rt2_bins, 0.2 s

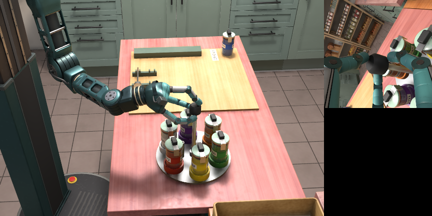R 588 -119 207, 91 16 -37, -37 -8 -93, 39, tips 0 -27 151, 24 14 152, -24 14 152. Base. Camera 721 -1075 962, -19 77 -61, 97 23 -2

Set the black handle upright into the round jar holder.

0 128 128 129 128 128 128 180 128 125 129 131 130 128 124 130 128 128 128 128
